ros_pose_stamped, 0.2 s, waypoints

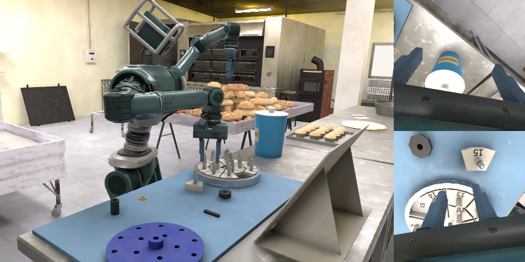R 367 -322 117, 0 1 -100, -100 -8 -1, 40. L 356 217 375, 0 0 -100, 0 100 0, 110. Base. Camera 540 -1359 436, -20 96 -21, 98 21 3
right_pose: {position: {x: 0.3667, y: -0.3218, z: 0.1170}, orientation: {x: -0.735, y: 0.678, z: 0.001, w: 0.005}}
right_gripper: {position: 0.0401}
left_pose: {position: {x: 0.3556, y: 0.2173, z: 0.3748}, orientation: {x: -0.001, y: 1.000, z: -0.001, w: 0.000}}
left_gripper: {position: 0.1100}
base: {forward: 0.0000, left: 0.0000, turn_left: 0.000}

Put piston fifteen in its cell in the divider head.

right_pose: {position: {x: 0.3345, y: -0.3443, z: 0.1090}, orientation: {x: -0.735, y: 0.678, z: 0.002, w: 0.003}}
left_pose: {position: {x: 0.3557, y: 0.2175, z: 0.3748}, orientation: {x: -0.001, y: 1.000, z: -0.001, w: 0.000}}
